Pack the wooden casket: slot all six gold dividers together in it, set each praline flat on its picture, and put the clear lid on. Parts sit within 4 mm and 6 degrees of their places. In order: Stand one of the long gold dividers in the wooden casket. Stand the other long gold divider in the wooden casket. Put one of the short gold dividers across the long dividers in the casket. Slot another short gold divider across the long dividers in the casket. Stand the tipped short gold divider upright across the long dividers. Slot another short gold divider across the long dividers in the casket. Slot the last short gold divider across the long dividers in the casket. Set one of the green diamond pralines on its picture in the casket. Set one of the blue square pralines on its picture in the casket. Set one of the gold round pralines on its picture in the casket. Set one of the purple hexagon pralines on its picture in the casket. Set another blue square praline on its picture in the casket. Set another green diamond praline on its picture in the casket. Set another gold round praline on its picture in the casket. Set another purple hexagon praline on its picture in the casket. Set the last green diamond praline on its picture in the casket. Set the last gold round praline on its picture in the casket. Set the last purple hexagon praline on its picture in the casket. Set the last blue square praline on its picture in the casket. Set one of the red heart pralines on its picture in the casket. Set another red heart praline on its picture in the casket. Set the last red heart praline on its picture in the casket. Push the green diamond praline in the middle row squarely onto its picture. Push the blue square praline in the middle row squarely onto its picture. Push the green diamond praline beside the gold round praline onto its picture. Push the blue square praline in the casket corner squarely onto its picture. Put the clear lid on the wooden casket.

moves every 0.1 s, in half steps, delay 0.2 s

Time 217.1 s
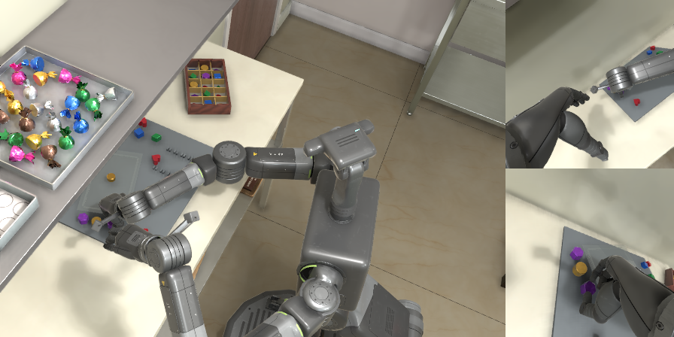C551 R444867486500600500438500578011t517528607i518565608m507544568r491540561l479540555e525820513 L470808430499598518582511444096t515512623i521394624m504394625r487393622l472396602e517812353

R515432529e501460532
R523450548e504460560
R531474575e510474589
R539490593500500500500e518490607
R544496606e527500616
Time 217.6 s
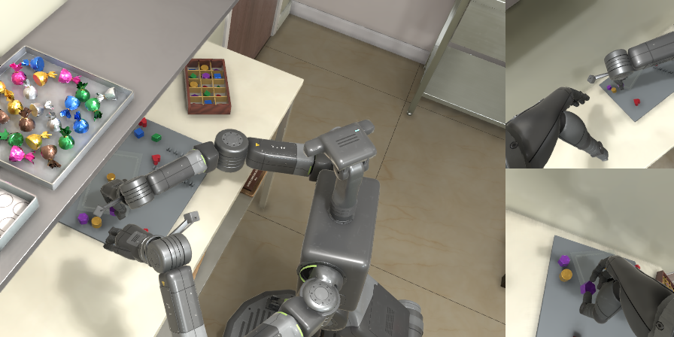C551 R447854492500600500438500578011t517528607i518565608m507544567r490541559l478540554e526811525 L470808430499598518582511444096t515512623i521394624m504394625r487393622l472396602e517812353

R546500608502500500500e535504611
R547498610e540504605
R546498608e545504596
R546498608500502500500e551504592
R547498610e557504589
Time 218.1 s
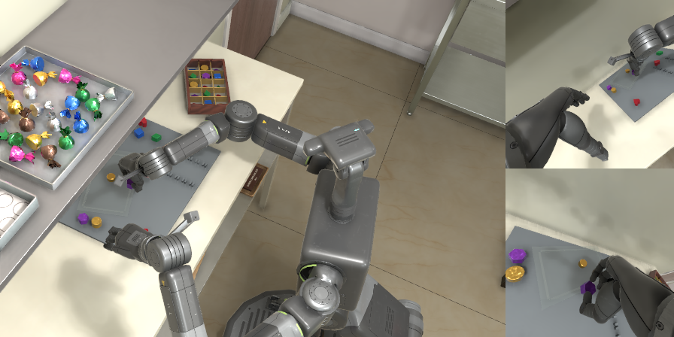C551 R457854518499600501438499578011t517528607i518565608m507544567r490541559l478540554e535812553 L470808430499598518582511444096t515512623i521394624m504394625r487393622l472396602e517812353

R547498610e560504583
R547498610502500500500e566504578
R547498610e569504572
R547500610e570504566
R544498608500502500500e572512560
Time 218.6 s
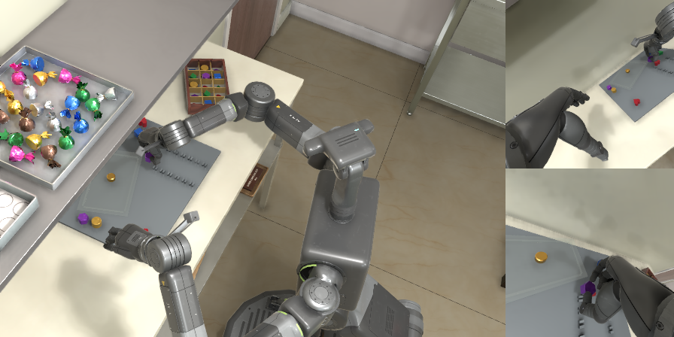C551 R468854545499600502438498579011t517528607i518565608m507544567r490541559l478540554e551813573 L470808430499598518582511444096t515512623i521394624m504394625r487393622l472396602e517812353

R544498608
R546498608502502502500
R546498608
R547498610
R544498608
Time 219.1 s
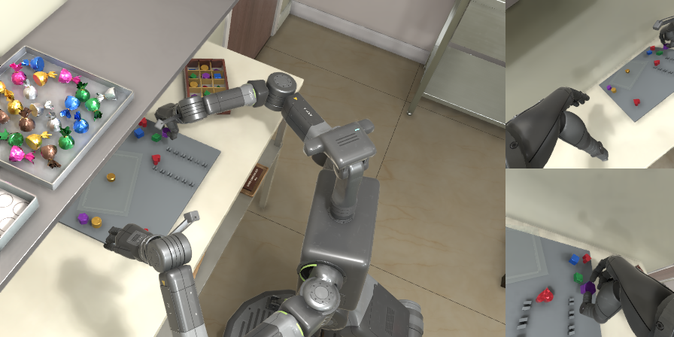C551 R479854572498600502439497579011t517528607i518565608m507544567r490541559l478540554e569815586 L470808430499598518582511444096t515512623i521394624m504394625r487393622l472396602e517813353

R544498608502500502500e569498528
R546498608
R546498608
R546498608
R544498606502502502500
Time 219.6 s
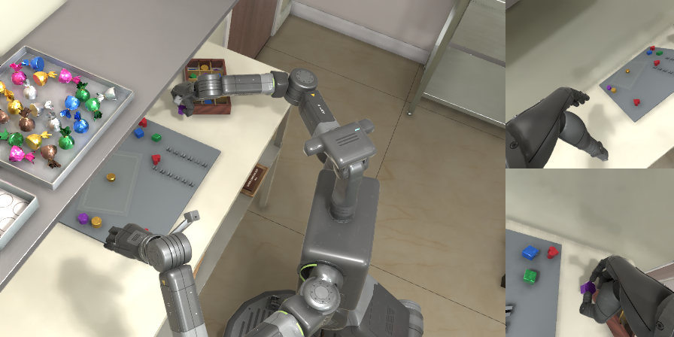C551 R490854599497600503439496579011t517528607i518565608m507544567r490541559l478540554e586816593 L470808430499598518582511444096t515512623i521394624m504394625r487393622l472396602e517813353

R546498606
R546498606
R546496606e533492505
R544496606502500502500
R544496606
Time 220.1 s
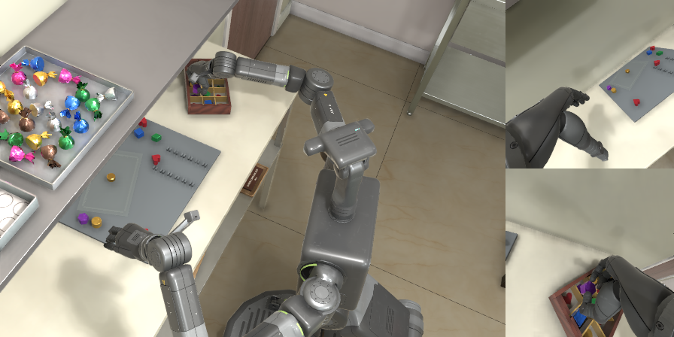C551 R501855626497600504440495580011t517528607i518565608m507544567r490541559l478540554e597816595 L470808430499598518582511444096t515512623i521394624m504394625r487393622l472396602e517813353

R546498606
R546500604
R543510596502502502500
R536518581
R525522556
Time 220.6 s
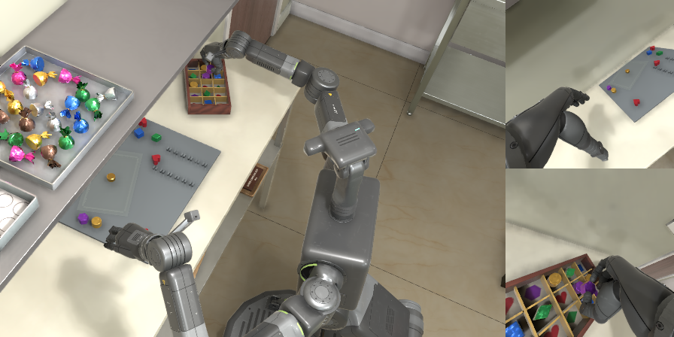C551 R513856655496600504440494580011t517528607i518565608m507544567r490541559l478540554e598817596 L470808430499598518582511444096t515512623i521394624m504394625r487393622l472396602e517813353

R515516535502500500500
R505508516
R502500504
hold
hold
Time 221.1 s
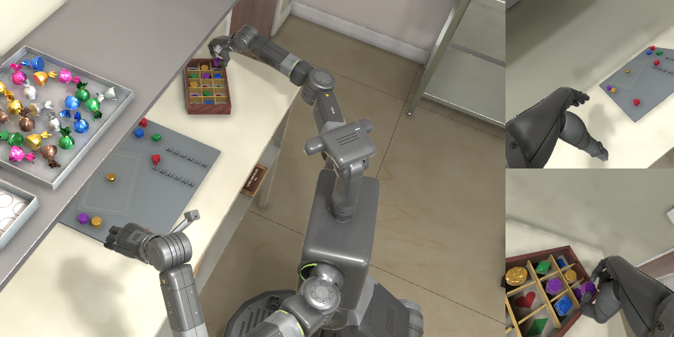C551 R516860664496600505440493580011t517528607i518565608m507544567r490541559l478540554e596818595 L470808430499598518582511444096t515512623i521394624m504394625r487393622l472396602e517813353

hold
hold
R501496494
hold
hold
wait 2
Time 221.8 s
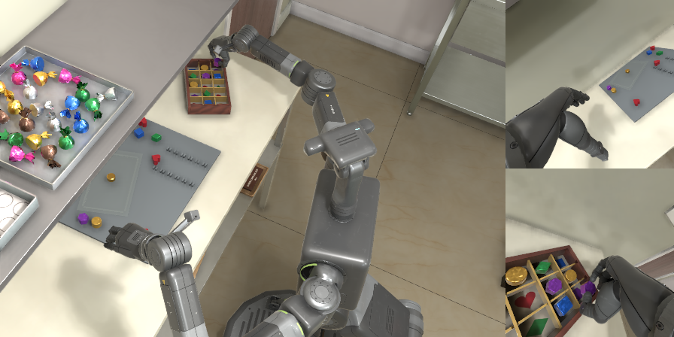C551 R516860663496600505440493580011t517528607i518565608m507544567r490541559l478540554e597818595 L470808430499598518582511444096t515512623i521394624m504394625r487393622l472396602e517813353

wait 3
R502504496
R502510496500502500500
R502516498
R502516498
R502512498
R502506498
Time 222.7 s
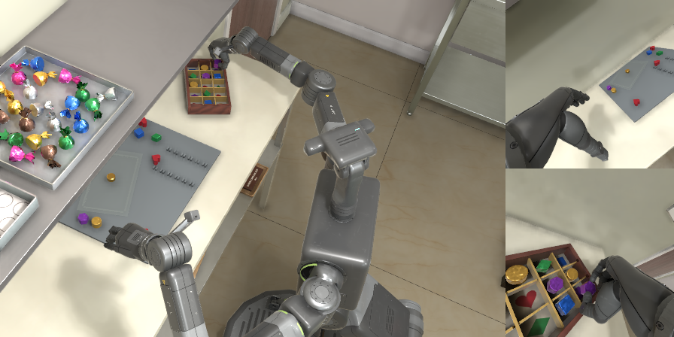C551 R516862663496600505441494580011t517528607i518565608m507544567r490541559l478540554e597819595 L470808430499598518582511444096t515512623i521394624m504394625r487393622l472396602e517813353

hold
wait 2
Rt500501499i500498499
Rt499500500i500499500
Rt500499500i500501500
Rt500498500i500502500
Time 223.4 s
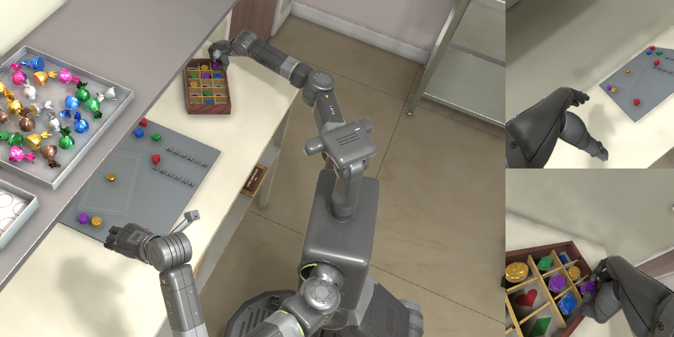C551 R516864663496600505441494580012t517528607i518565608m507544567r490541559l478540554e597819595 L470808430499598518582511444096t515512623i521394624m504394625r487393622l472396602e517813353

Rt500497500i500503500
Ri500504500m500500503r500500502l500500502
Rm500500505r500499505l500499504
Rm500500506
Ri499500500r500499504l501499503
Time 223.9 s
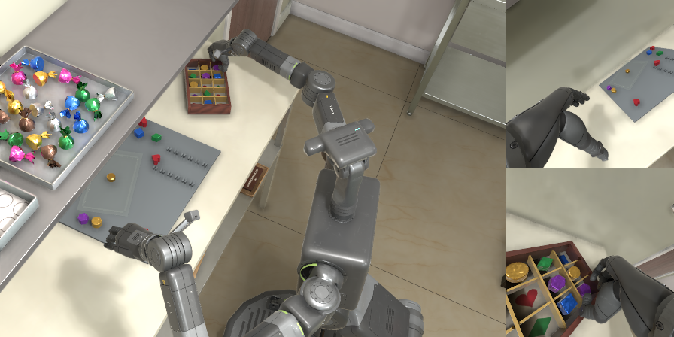C551 R516864663496600505441494580017t517525607i518569608m507543569r490541561l478540555e597819595 L470808430499598518582511444096t515512623i521394624m504394625r487393622l472396602e517813353

Rm500500503r500500502
Rr500500502l501500502
R502494498
R499486492502502500500
R494476482500506500500
R480466460500512500500
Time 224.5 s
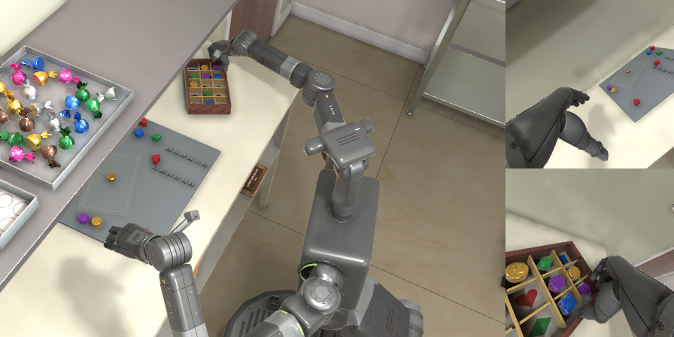C551 R516864663496600505441493581017t517524607i517569608m507543574r490540566l479539560e597819595 L470808430499598518582511444096t515512623i521394624m504394625r487393622l472396602e517813353

R466458433498520500500
R449462404498530498500e476480496
R439476383498538498500
R432488370498542498500
R429496364498544498500
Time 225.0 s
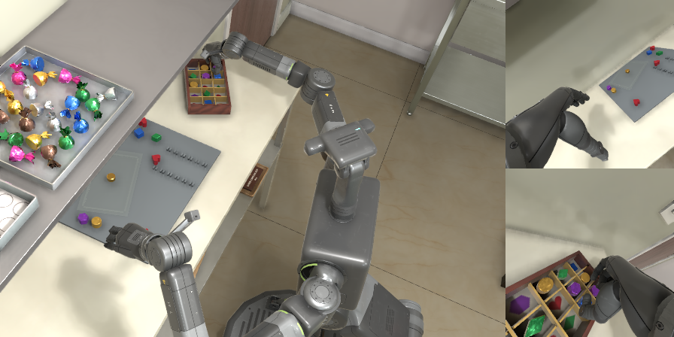C551 R507856646497600505458495591017t517524607i517569608m507543574r490540566l479539560e593816595 L470808430499598518582511444096t515512623i521394624m504394625r487393622l472396602e517813353

R429498364496544498500
R431498366496544498500
R431498366496544498500e389494450
R431498368496544498500e384492437
R431498368496542500500e380494425
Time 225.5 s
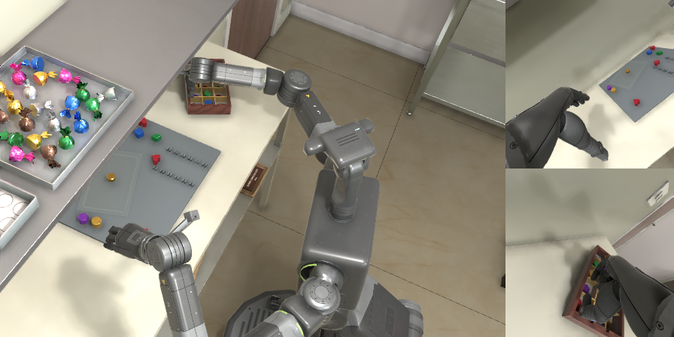C551 R488856610500600503498497600017t517524607i517569608m507543574r490540566l479539560e571816587 L470808430499598518582511444096t515512623i521394624m504394625r487393622l472396602e517813353

R431500366496542500500e383500411
R436510373498540500500e390504402
R441524385498538500500
R455532410498530500500
R470530439498520500500
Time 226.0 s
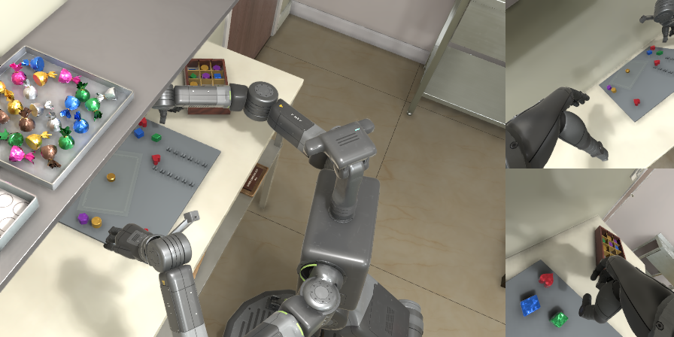C551 R473858582500600501529499596017t517524607i517569608m507543574r490540566l479539560e544816566 L470808430499598518582511444096t515512623i521394624m504394625r487393622l472396602e517812353

R485520467498512500500
R495508486
hold
hold
hold
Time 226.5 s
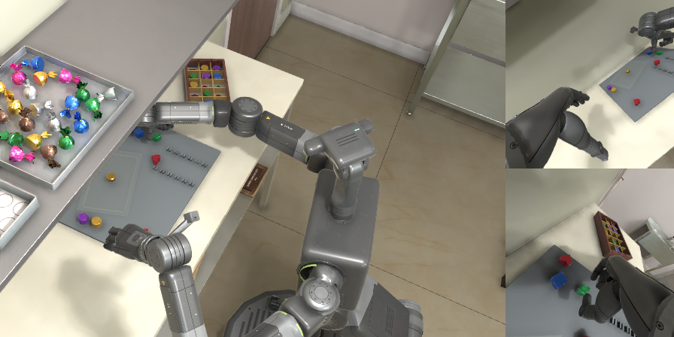C551 R468863573500600500538500592017t517524607i517569608m507543574r490540566l479539560e537818556 L470808430499598518582511444096t515512623i521394624m504394625r487393622l472396602e517812353

hold
hold
R502500504
hold
R504500504
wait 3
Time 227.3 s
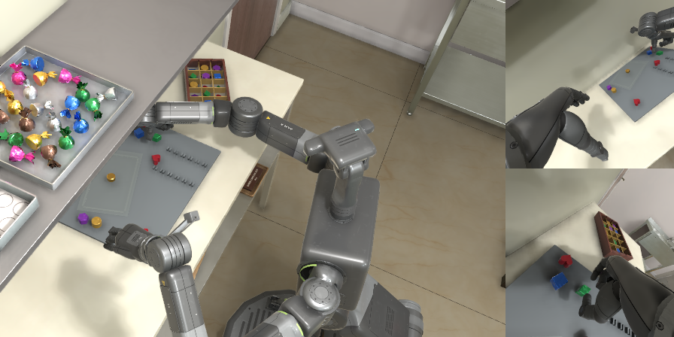C551 R468863573500600500538500592017t517524607i517569608m507543574r490540566l479539560e537818556 L470808430499598518582511444096t515512623i521394624m504394625r487393622l472396602e517812353

hold
R502498502
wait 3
R502506500500500502500t500502499i500499499
R504516500500502502500t500504499i500497499m500500498r500500498l500500498
R504524502t500501500i500499500m499500500r500500501l500499500
R504524502t500502499i500497499m500500498r500500499l500500499
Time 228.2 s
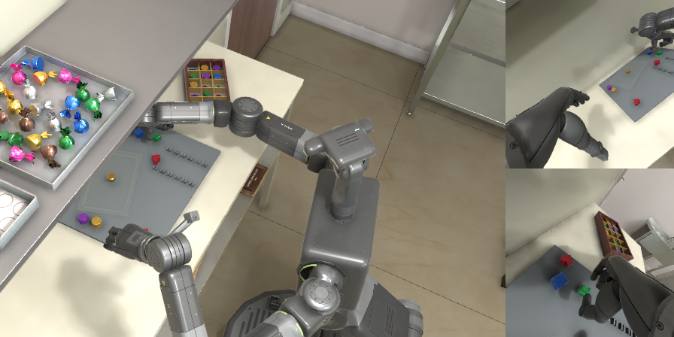C551 R468865573500600500539500592015t517526606i517568607m507543574r490540565l479539559e537819557 L470808430499598518582511444096t515512623i521394624m504394625r487393622l472396602e517812353

R502518502t500500501i500500501m500500501r500500501l500500501
R502510500t500501500i500498500
R502504500t500499501i500501501r500500501
hold
Rt500499500
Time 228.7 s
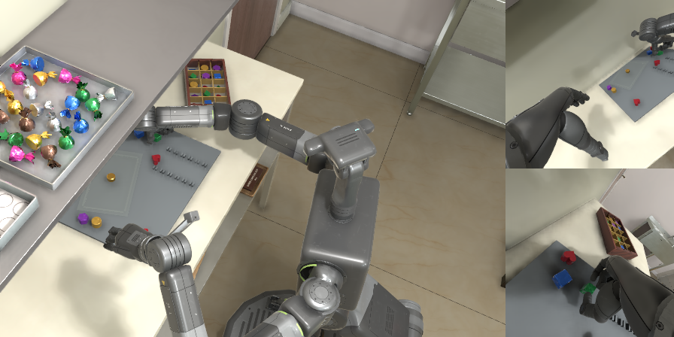C551 R468869573500600500539500592012t517527606i517566608m506543574r490540566l478539559e537821557 L470808430499598518582511444096t515512623i521394624m504394625r487393622l472396602e517812353

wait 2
Rt500505500i500495500
hold
Ri500495500
Ri501495500
Rt500497499i500499499
Rt501500498i501497498m500500498r500500498l501500498
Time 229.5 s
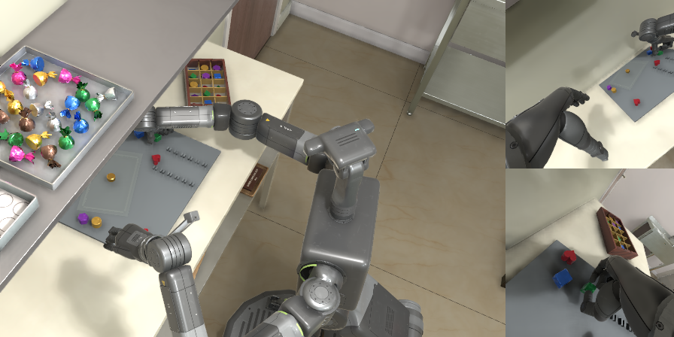C551 R468869573500600500539500592007t517531607i518563608m506543574r490540566l478539560e537821557 L470808430499598518582511444096t515512623i521394624m504394625r487393622l472396602e517812353

Rm500500497r500500497
Rt500503499i500497499m500500497l501500497
Rm500500497r500500497
Ri500497499m500500497r500500497l500500498
R504492502m500500497l500501498
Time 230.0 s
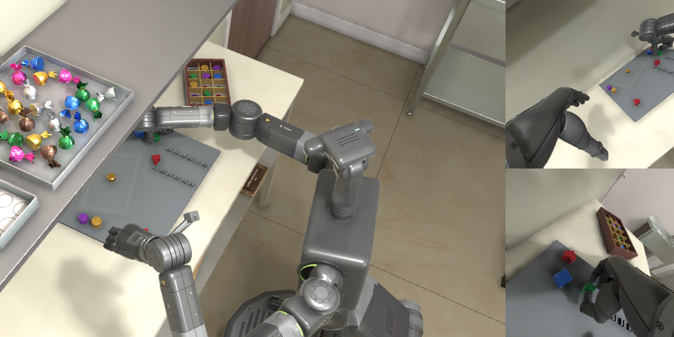C551 R468869573500600500539500592007t518530606i518562607m506544571r490540563l479539557e537821557 L470808430499598518582511444096t515512623i521394624m504394625r487393622l472396602e517812353

R504480502m500500497r500501498l500501498
R504458502
R504438504
R511432511500494500500t500501499r500501499l500501499
R520444520500486500500e521470534
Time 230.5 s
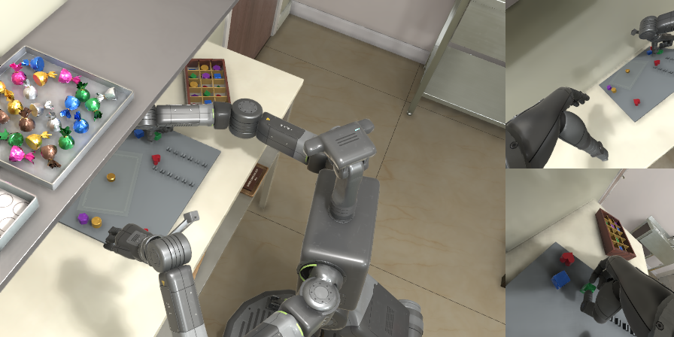C551 R468862573500600500539500592007t517531606i518562608m506544567r490541560l479540554e538818557 L470808430499598518582511444096t515512623i521394624m504394625r487393622l472396602e517812353

R529466535500478500500e539480555
R539486551498470500500
R546494562498464500500
R550500566498460500500
R550498566498458500500
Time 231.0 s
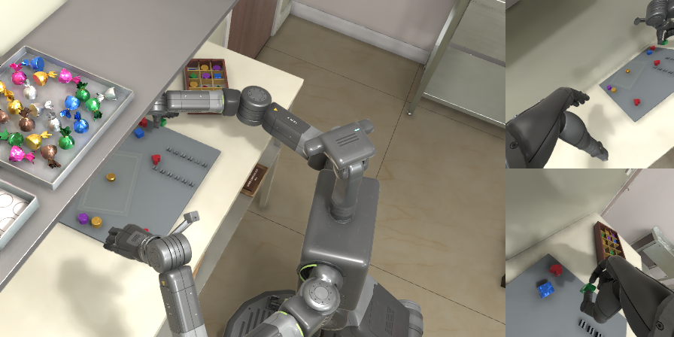C551 R474854581500600499523501597007t518531606i518562608m506544567r490542559l478541554e549814571 L470808430499598518582511444096t515512623i521394624m504394625r487393622l472396602e517812353

R552498565498458500500
R552498565498460500500
R550498564498460500500e587498550
R550498566498458500500
R550496566498458500500
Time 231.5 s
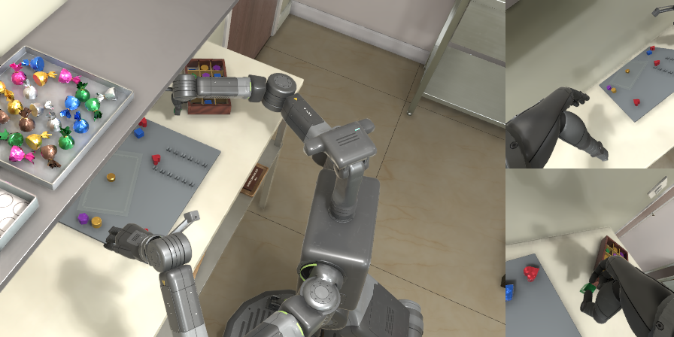C551 R488855599500600498485502599007t518531606i518562608m506544567r490542559l478541554e570815587 L470808430499598518582511444096t515512623i521394624m504394625r487393622l472396602e517812353

R550496566498460500500
R550498566498460500500
R550498564498458500500
R550498564498458500500
R550498564498460500500
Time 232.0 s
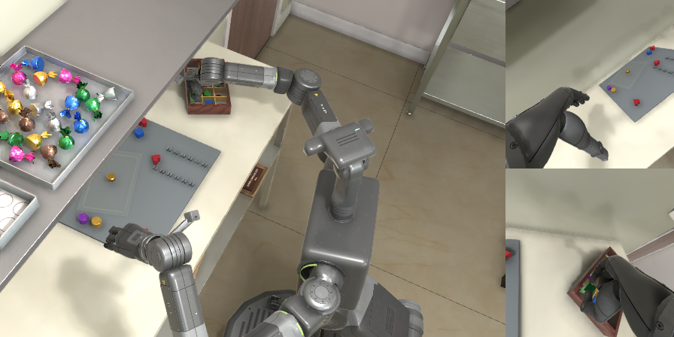C551 R498855614501600496454504589007t518531606i518562608m506544567r490542559l478541554e590816594 L470808430499598518582511444096t515512623i521394624m504394625r487393622l472396602e517813353

R550496564500460498500
R550496564500458498500
R550498564500458500500
R546504560500462500500
R543514554500464498500
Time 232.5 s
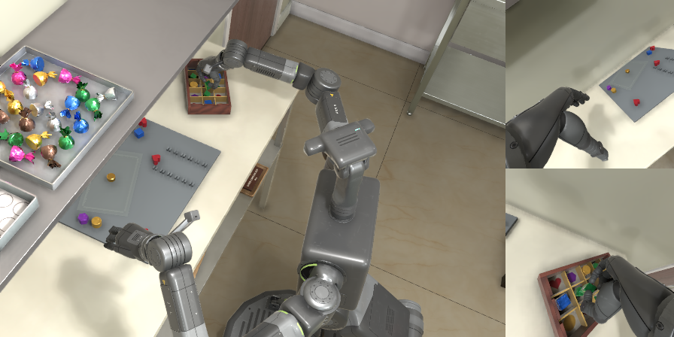C551 R510855630504600496426506568007t518531606i518562608m506544567r490542559l478541554e603817596 L470808430499598518582511444096t515512623i521394624m504394625r487393622l472396602e517813353

R534518541500472498500
R523518526500480500500
R513512513
R506504503502496500500
hold
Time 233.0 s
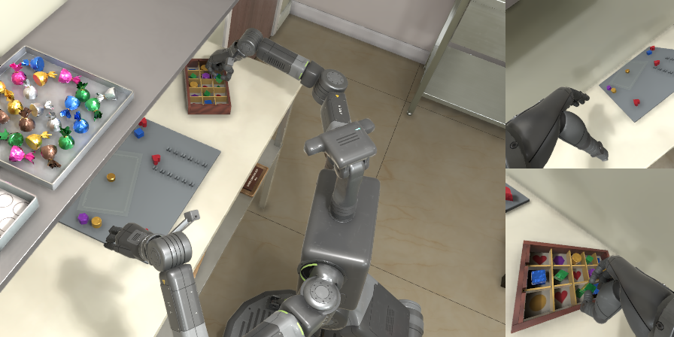C551 R519859641505600496412506548007t518531606i518562608m506544567r490542559l478541554e606818596 L470808430499598518582511444096t515512623i521394624m504394625r487393622l472396602e517813353

hold
R502496498
hold
R502496496
R501496494
hold
